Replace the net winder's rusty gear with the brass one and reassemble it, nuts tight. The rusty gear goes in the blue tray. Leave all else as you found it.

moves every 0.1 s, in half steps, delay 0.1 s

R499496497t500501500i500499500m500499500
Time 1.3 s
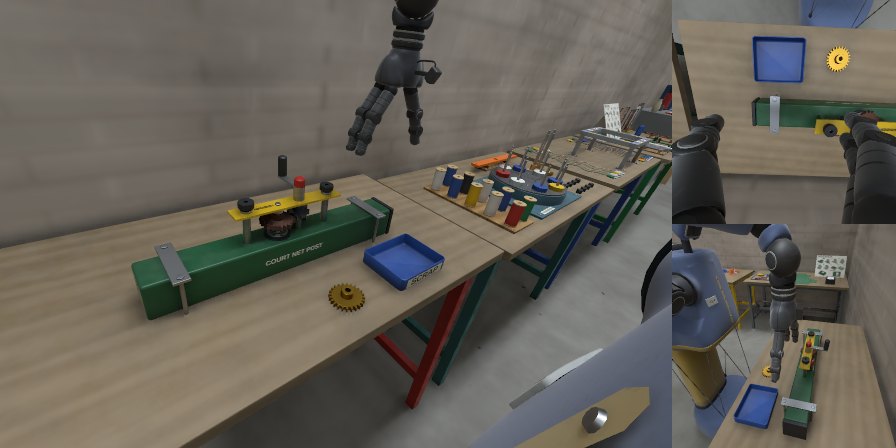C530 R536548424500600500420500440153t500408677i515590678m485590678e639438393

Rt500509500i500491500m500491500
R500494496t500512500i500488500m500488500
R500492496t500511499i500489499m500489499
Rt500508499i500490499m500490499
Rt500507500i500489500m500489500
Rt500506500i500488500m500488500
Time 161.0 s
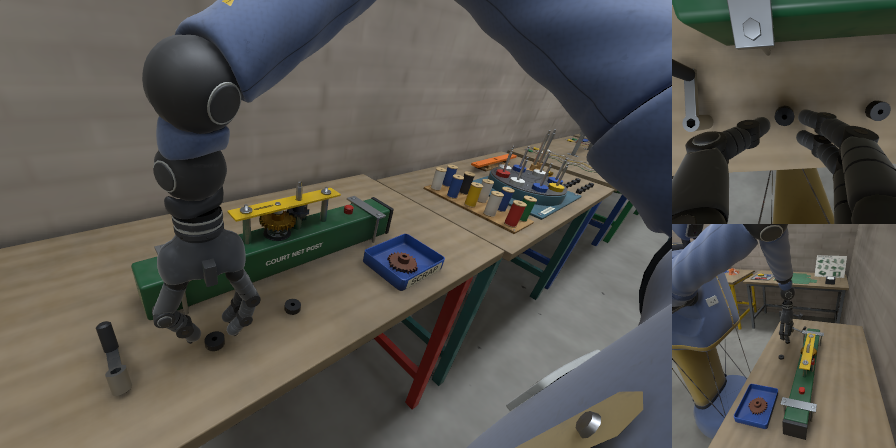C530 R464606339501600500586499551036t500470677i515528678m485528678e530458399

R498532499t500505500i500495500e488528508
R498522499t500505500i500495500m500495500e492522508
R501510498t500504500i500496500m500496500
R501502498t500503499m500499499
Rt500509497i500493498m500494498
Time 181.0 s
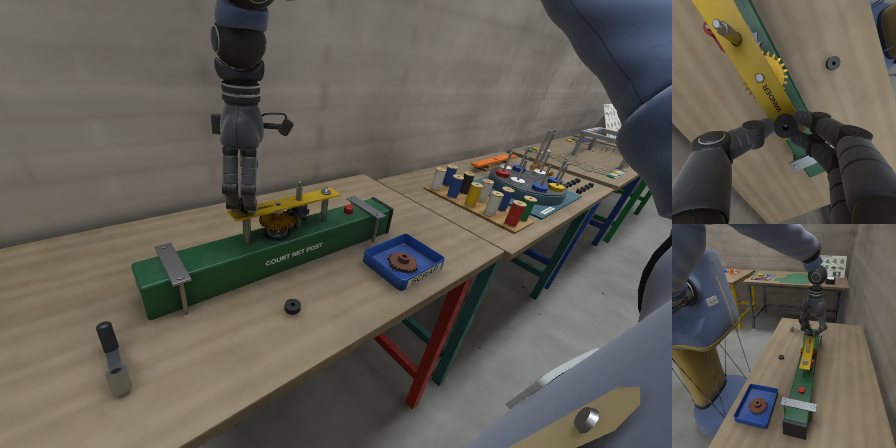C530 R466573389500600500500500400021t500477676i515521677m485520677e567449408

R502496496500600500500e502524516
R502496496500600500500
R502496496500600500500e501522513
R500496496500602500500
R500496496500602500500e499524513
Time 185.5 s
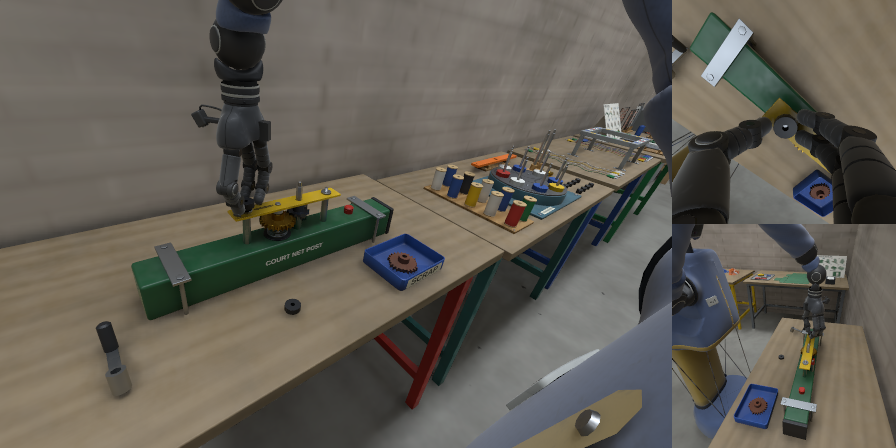C530 R466573388501600500513500599029t500474677i515525678m485525678e560424385

R501498498t500506498i500496499m500496499
Rt500512496i500491497m500492498
Rt500513496i500490497m500491498
R499498497500510500500t500515494i500489496m500490497
R499498497500546500500t500517493i500487496m500489496e508526532
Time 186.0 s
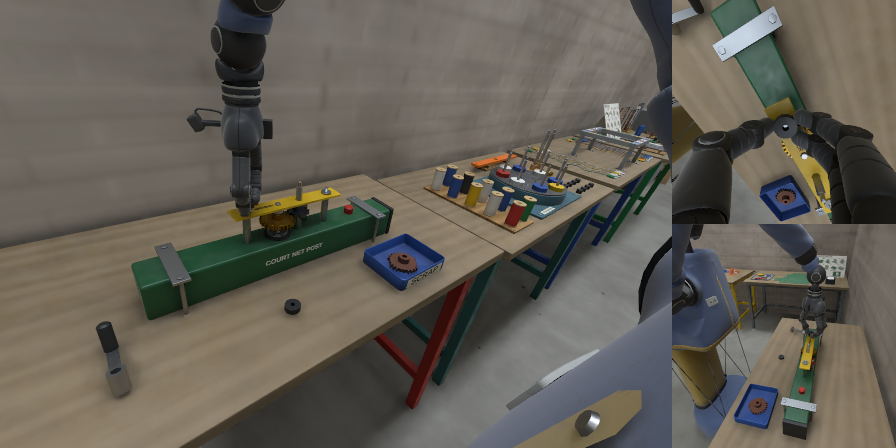C530 R466573388501600500487500599022t500477676i515522678m485521677e560423383

R499498497500580500500t500516494i500488496m500490496
R498498499500598500500t500517494i500487496m500488496
R498496499502600501500t500516494i500488496m500489496
R498496499502602501500m500490497e505526528
R498496499500602500500
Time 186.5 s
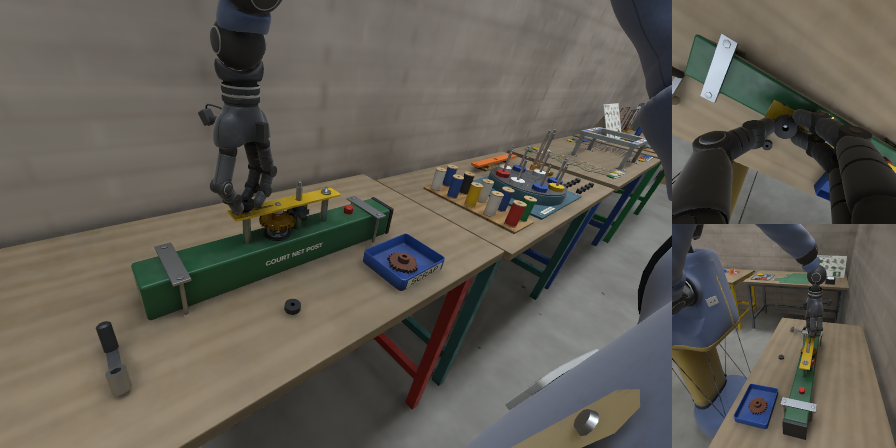C530 R466574388500600500551500586021t500477676i515521677m485520677e563429391

R498496499500600500500t500515494i500490497m500491497
R498498499500600500500t500514495e504528526
R498496499502600501500i500491497m500491497
R500496500500600500500
R500498500500600500500m500492497e504528526
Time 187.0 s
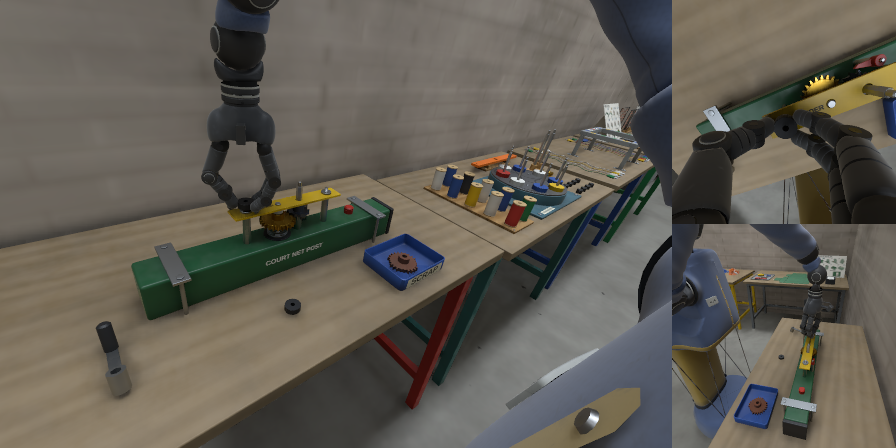C530 R466574388500600500599500511021t500477676i515521678m485520677e564436397

R500498500500600500500t500513495
R501496498501602498500i500491497
R501496498500602500500e504528521
R501498498500600500500
R503496499502600501500e505524519
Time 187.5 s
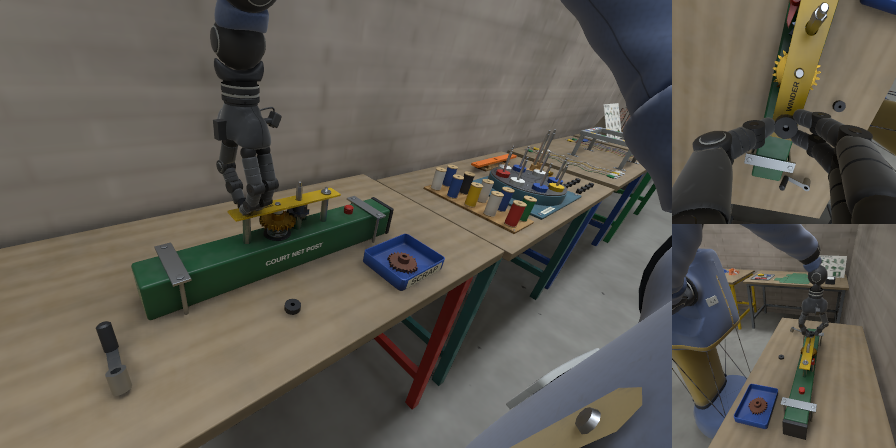C530 R466574388501600500569499428021t500478676i515521678m485521677e566443404

R503496499500600500500
R502496496500600500500t500514495i500489497m500490497e503526519
R502496496500602500500
R502496496501602498500e500524515
R502498496500600500500
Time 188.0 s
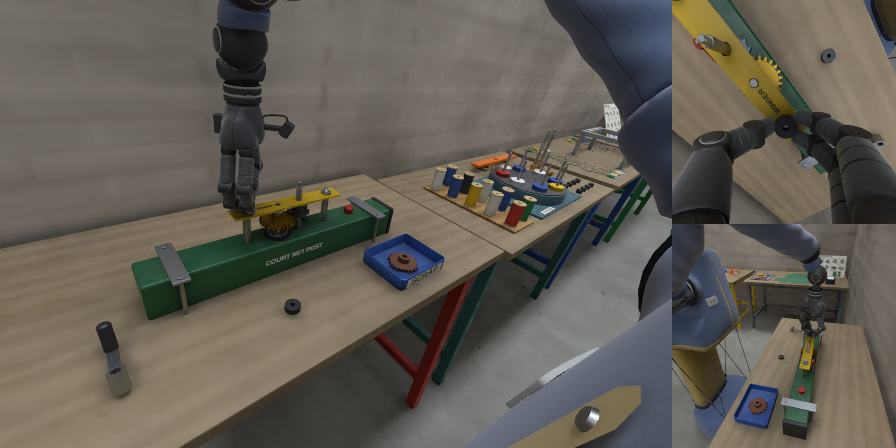C530 R466574389500600500485500401021t500478676i515521678m485521677e568449408

R502496496502600501500t500512496i500490497e503524514
R502496496500600500500i500491497m500492497
R500498496500600500500t500510496i500492497e498522514
R500498496500600500500t500509497m500493498
R500498496500600500500i500493498m500494498e499522513
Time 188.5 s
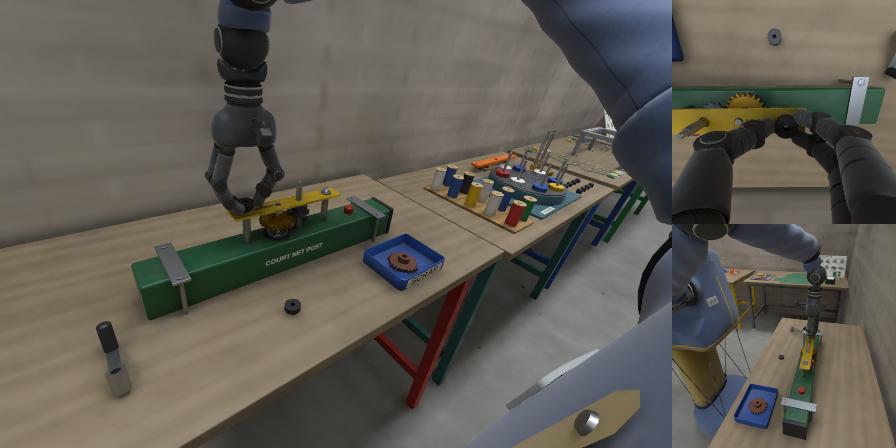C530 R467574388500600500412500452021t500478676i515522678m485521677e569455412

R500498496500602500500
R500496496500602500500e500522511
R499498497500600500500
R499496497500600500500
R499496497500588500500t500505498i500496499m500496499e497516507
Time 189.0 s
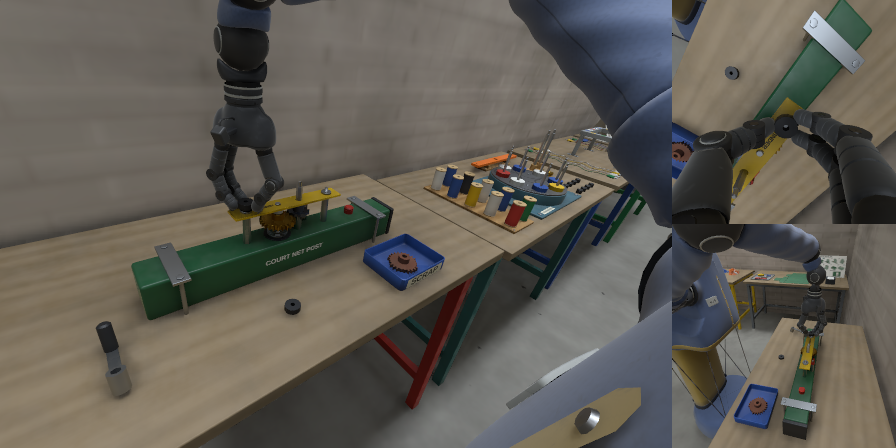C530 R467574388500600500408500540022t500477676i515522678m485521677e569460415

R499498497501556498500t500501500i500499500m500499500e497494497
R499496497503512499500t500499500i500501500m500501500e498470484
R501494498502462501500t500498500i500503500m500503500e501464481
R501494498500428500500t500497500i500504500m500504500
R501496498500410500500t500495500i500506500m500506500e501480487
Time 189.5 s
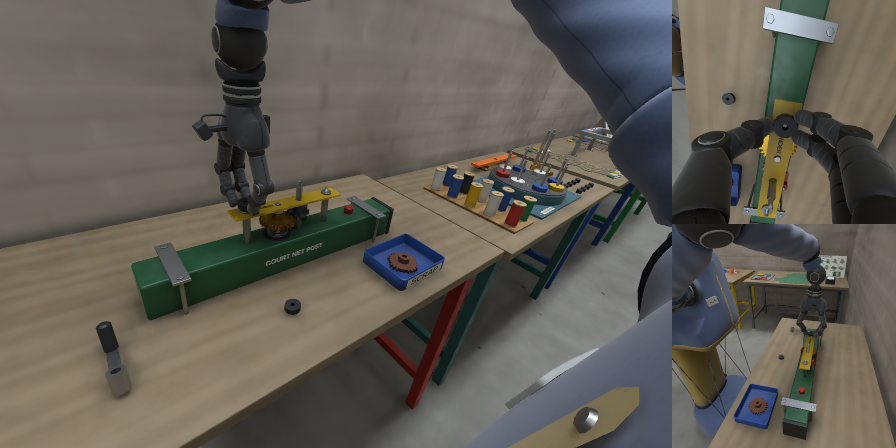C530 R467573388501600500425500566026t500475677i515523678m485522678e568457413

R500496500500404500500i500504500
R501496498500402500500e500482489
R499496497500400500500
R499498497500402500500
R498498499501406498500
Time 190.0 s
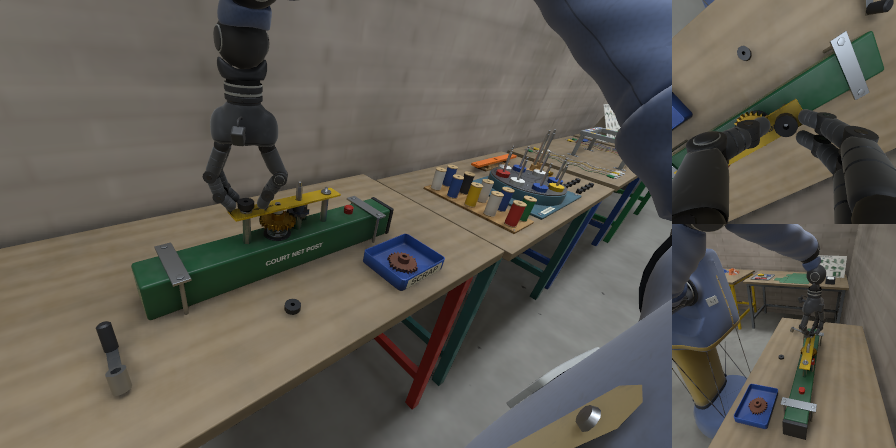C530 R467573388500600500401500486036t500470677i515528678m485528678e568451410

R497498501501408498500
R498496499500406500500
R499496497500402500500
R499496497500400500500e497482486
R497498497500400500500
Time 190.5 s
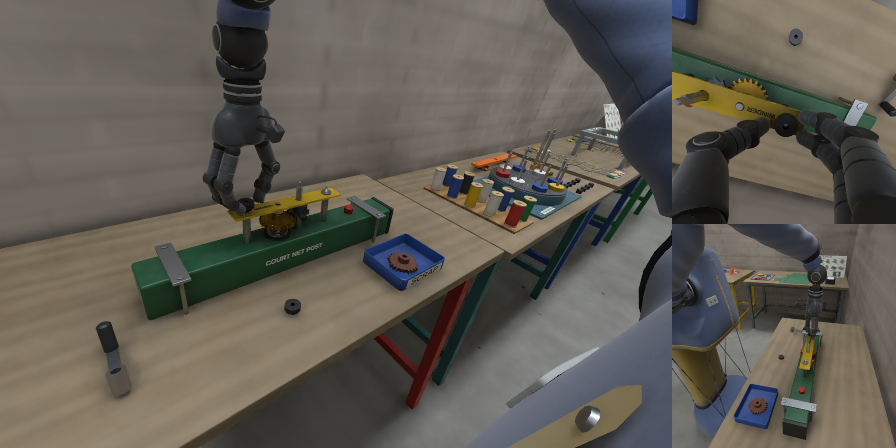C530 R466573389501600500447500415036t500470677i515528678m485528678e568448408

R497498497500402500500e494480482
R499498497500402500500
R499498497500402500500e494478482
R499496497500402500500
R498496495500400500500
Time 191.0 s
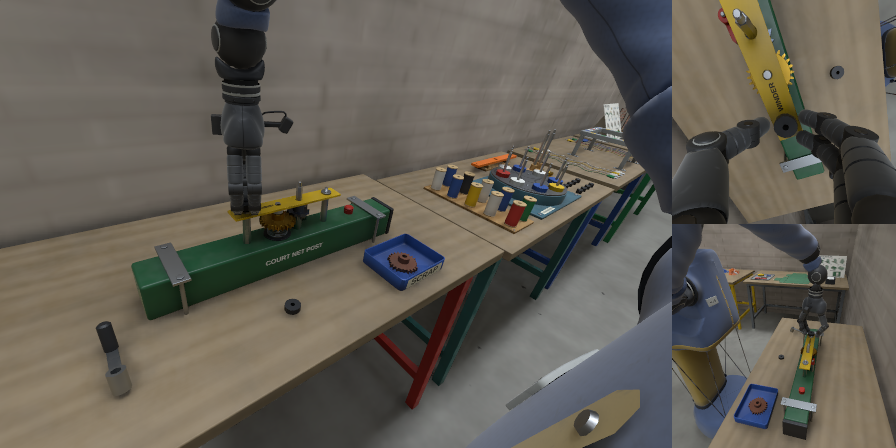C530 R466573389501600500534499406036t500470677i515528678m485528678e566442403

R498498495500398500500e493478482
R498498495502396501500
R500496496502396501500e492476477
R500498496500396500500
R500496496500398500500e492478477
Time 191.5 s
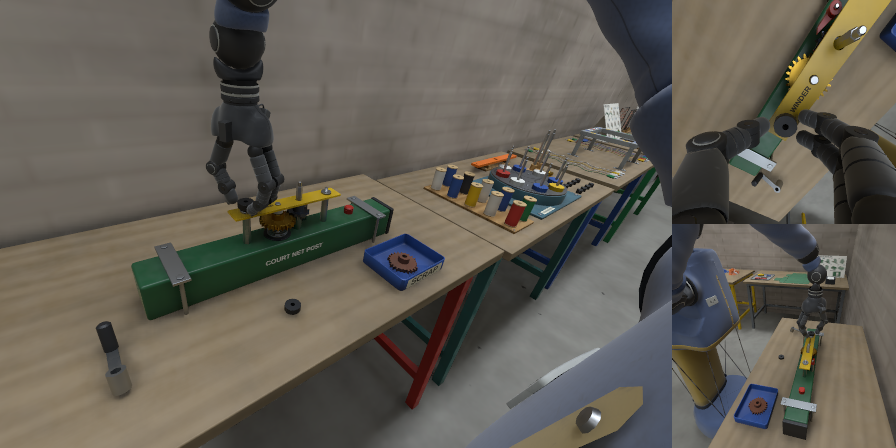C530 R466573388501600500596500471036t500470677i515528678m485528678e564435397

R502498496500398500500
R500496496500396500500e489476474
R500498496500396500500
R502498496500396500500e490476472
R503498497500396500500
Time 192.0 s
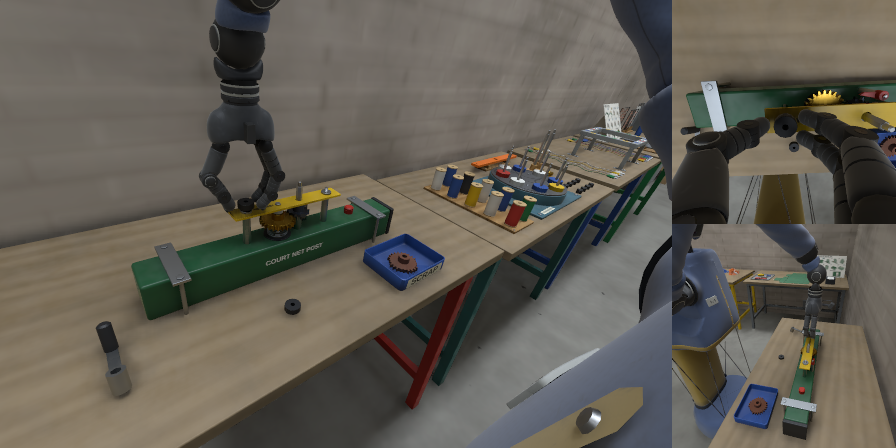C530 R466573388500600500580500560036t500470677i515528678m485528678e562428390

R502496496500396500500
R502496496500396500500t500502500i500499500e487480473
R502500496500396500500t500506500i500494500m500496501
R502502496500396500500
R501500498500420500500t500506500i500494500m500496500e484486476
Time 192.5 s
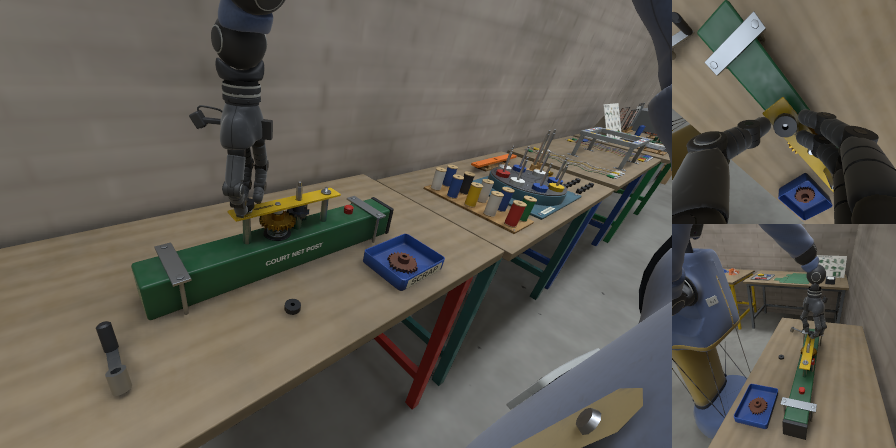C530 R466573388500600500497500600033t500472677i515527678m485528678e559422382

R501500498501460498500t500505500i500495500m500494500
Rt500507497i500495498m500495498
Rt500518492i500486494m500486495
Rt500526487i500480491m500481492
Rt500521491i500484494m500486495
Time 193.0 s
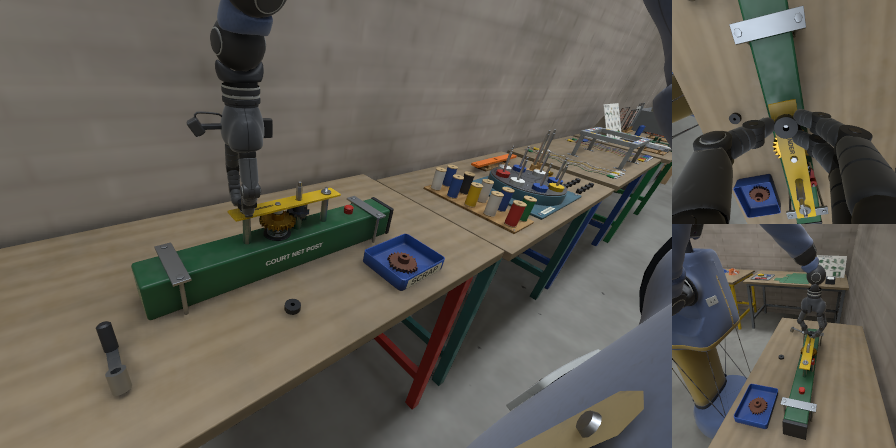C530 R467574387501600500461500592021t500478676i515521678m485521677e557419378

R498496499500506500500t500527487i500479492m500482493e507512518
R497496497500540500500t500530485i500477490m500479491e528550568
R497496497499578502500t500531484i500475490m500478491e543590614
R498494499499598502500e534586599
R496494498500602500500
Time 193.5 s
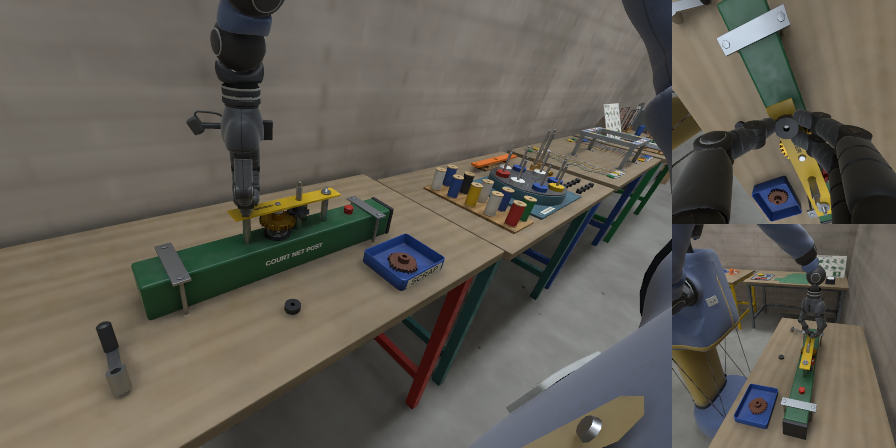C530 R466574387501600500488500599019t500479676i515521677m485520677e562428390

R494494498503602499500
R496494498503602499500
R496494500500602500500e505528524
R497494501499602502500
R497494501502600501500
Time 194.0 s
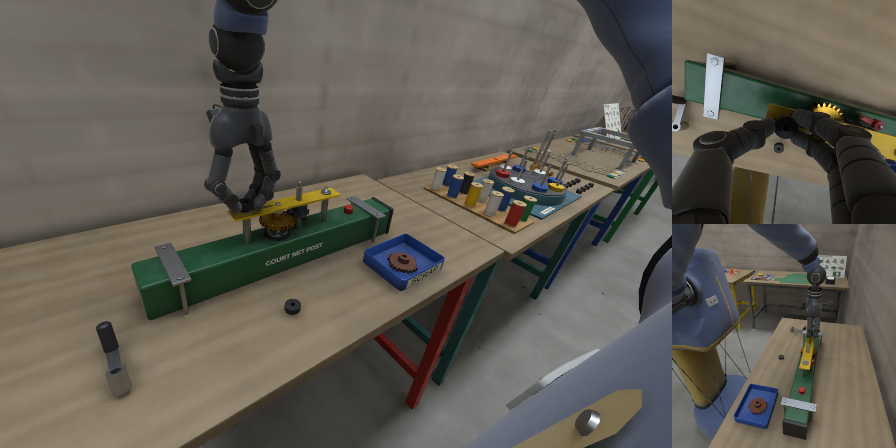C530 R466574387501600500571499571019t500479676i515520677m485520677e565439400

R497494501500602500500e503526523
R499494502500602500500
R499494502502602501500
R499494502502600501500e505528519
R501494503500602500500
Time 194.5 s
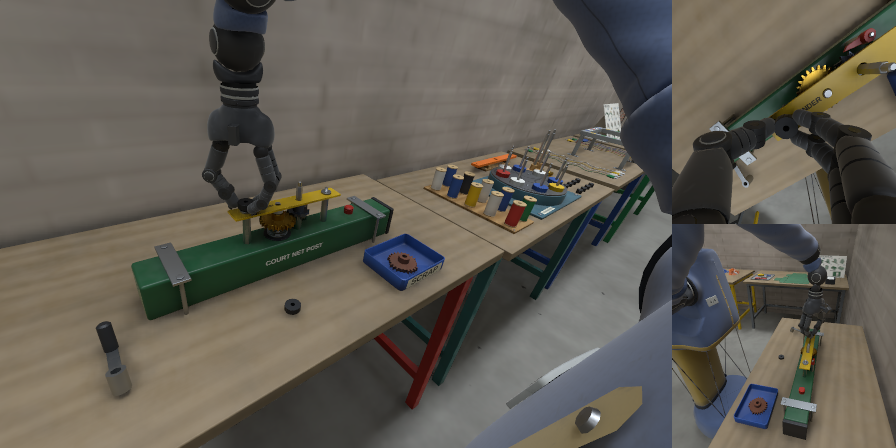C530 R465574388501600500599499488019t500479676i515520677m485520677e566445405

R502494501500602500500e506524518
R502494501502602501500
R502494501502600501500
R502494501500598500500e503510508
R503494499500594500500
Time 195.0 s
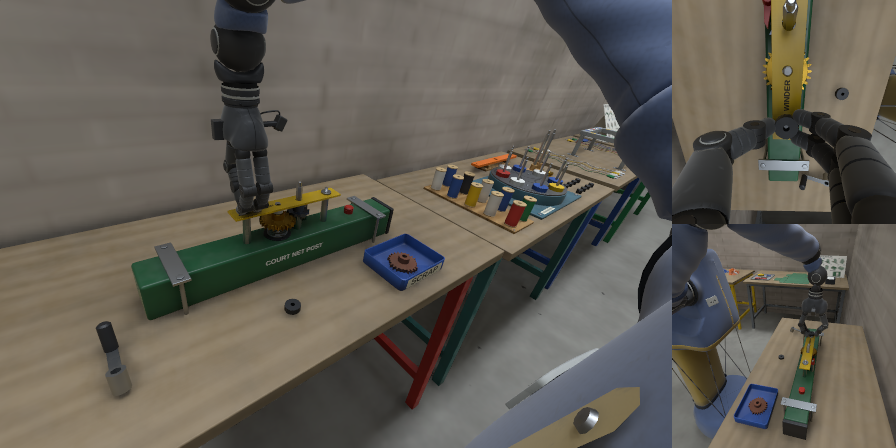C530 R466574389500600500551500414019t500479676i515520678m485520677e567452410

R503494499502596501500e502510505
R503494499502598501500
R503494497502600501500t500527487i500477490m500480492
R502494496500602500500t500530485i500475489m500478491e503522514
R502494496500600500500
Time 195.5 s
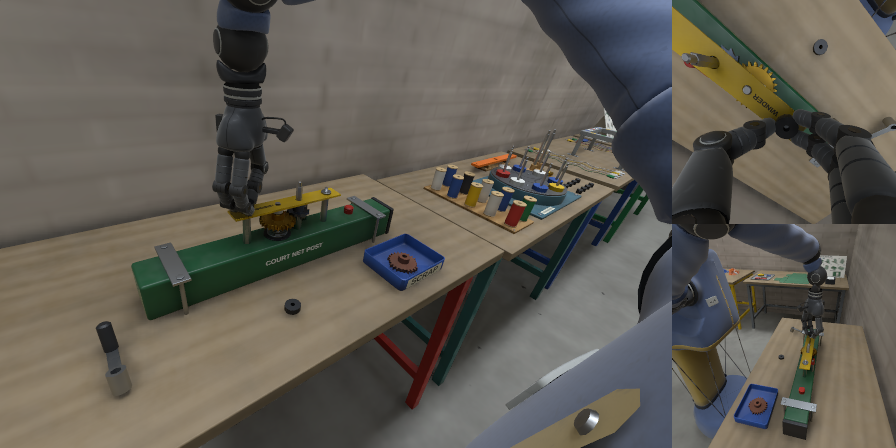C530 R466574389500600500467500406019t500479675i515521678m485520677e568455412

R502494496501600498500
R500494496501600498500e500520511
R498494499502602501500m500475489
R498494499502602501500e502520512
R497494501502602501500t500529486i500479491m500475490
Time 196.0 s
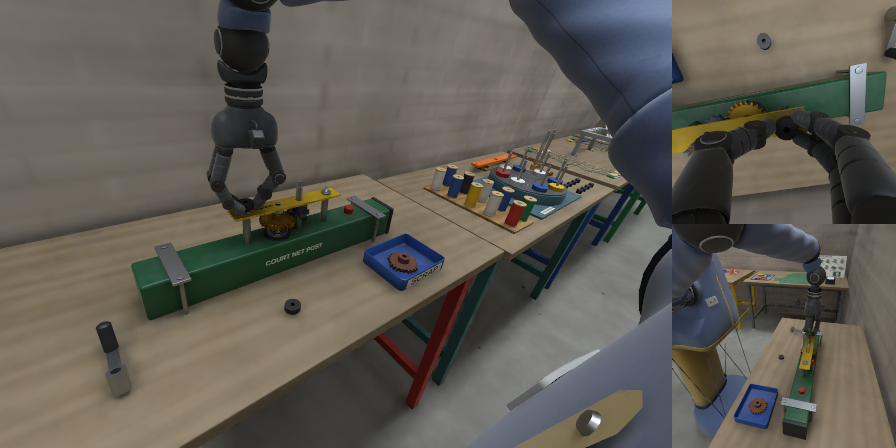C530 R467574388501600500405500467018t500480675i515518677m485522678e569460415

R497494501500604500500e500520511
R497494503500604500500
R500496506500590500500t500528486m500474490e501516507
R501496507502552501500t500527487i500485493m500476491
Rt500526488i500488494m500476491
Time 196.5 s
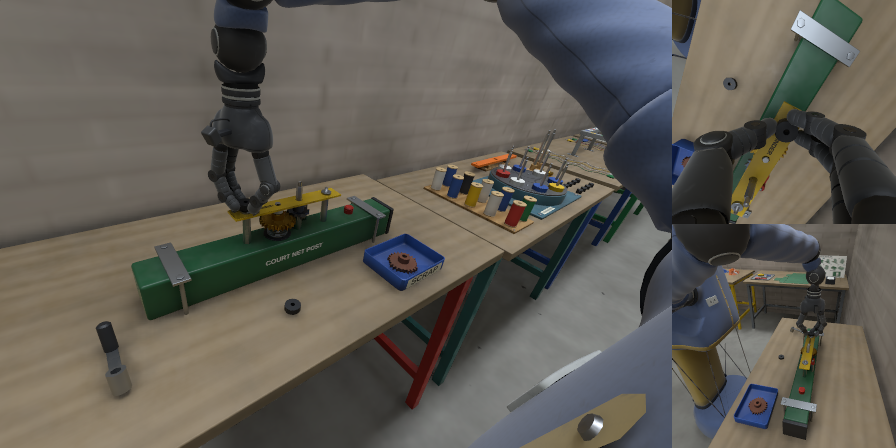C530 R466574386500600499414501551016t500480675i515512675m485524678e568465417

Rt500524489i500491495m500477492
Rt500523489i500492495m500478492
Rt500514494i500495497m500486496
Rt500502499i500499499m500497499
R505488509t500499500i500501500m500501500
R507474509t500498500i500502500m500502500e509466484
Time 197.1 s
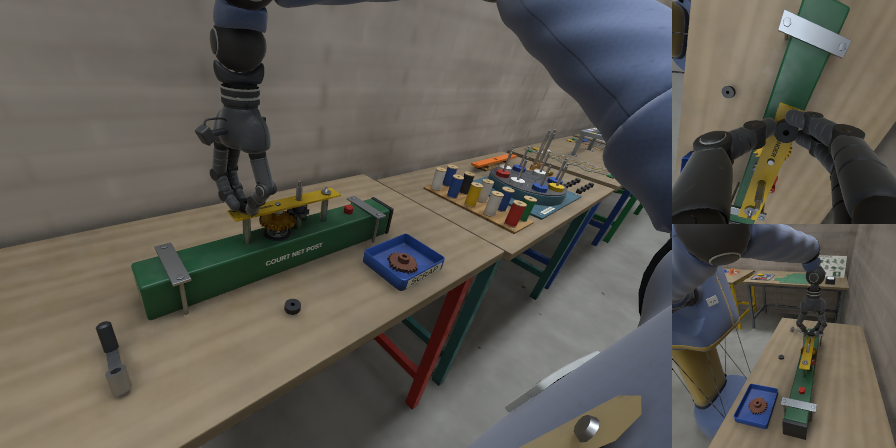C530 R466574386500600500418500557017t500478675i515511675m485525678e568465417

R513462501501490498500t500500499m500501500e515444474
R528458486501458498500t500500499i500499499m500502500e525448478
R539474464500428500500t500495500i500507499m500504500e530466486
R543494455500414500500t500494501i500510501m500502500e529480493
R542510451501408498500i500511502e522492498
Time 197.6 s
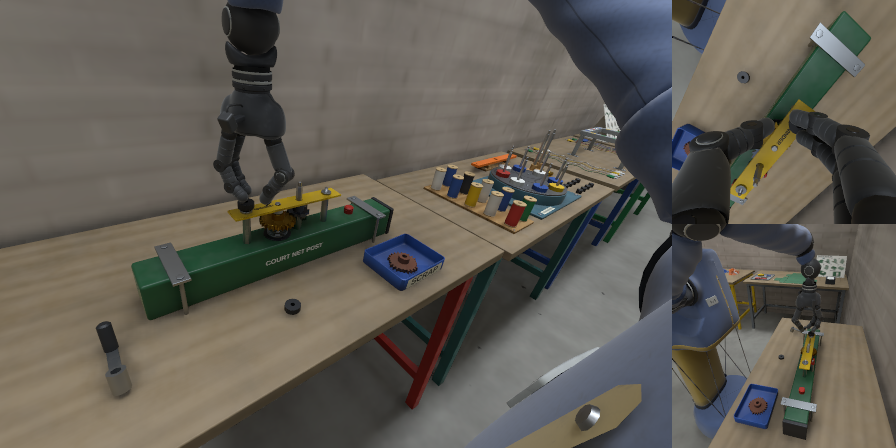C530 R472568383500600500403500526027t500475675i515519676m485529678e573454413

R542516451501408498500t500497501i500506501e522496500
R543520453499408497500i500504501e522494500
R545522454498408499500e521500502
R543526455498408499500e517504505
R539532458500410500500t500499500e510508506
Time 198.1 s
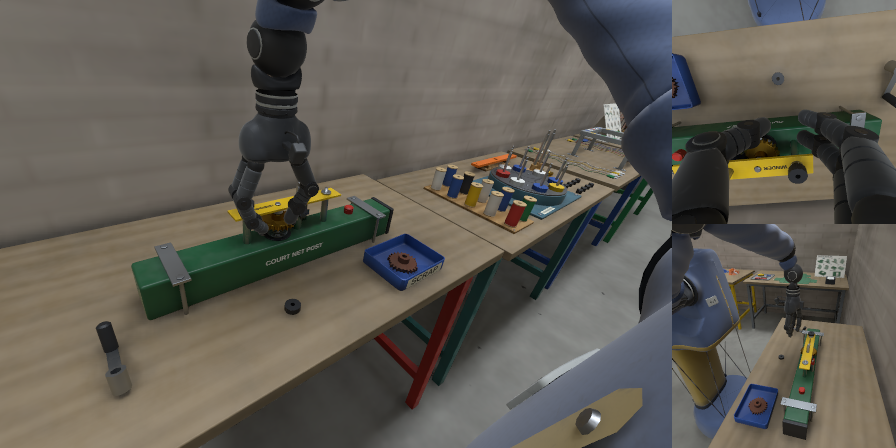C530 R484573371500600500417500445035t500471676i515528678m485529678e578452412

R535540463501408498500e504514510
R528548469501408498500e495520511
R522554473499408497500e489526515
R517558481498408499500e487530516
R512562488498410499500e482534516
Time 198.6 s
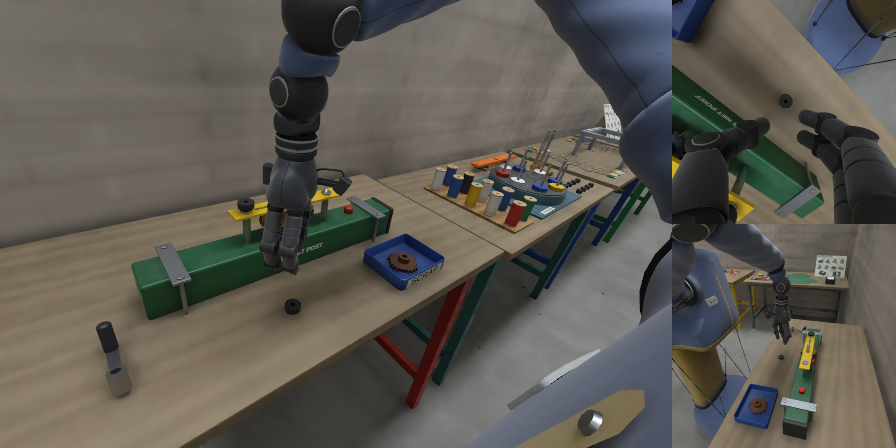C530 R492586363501600500485500401036t500470676i515528678m485529678e577455414

R506564492500408500500e478536517
R502560496500418500500e479538515
R501548498500440500500e483534515
R501534498500464500500e491526511
R499516497
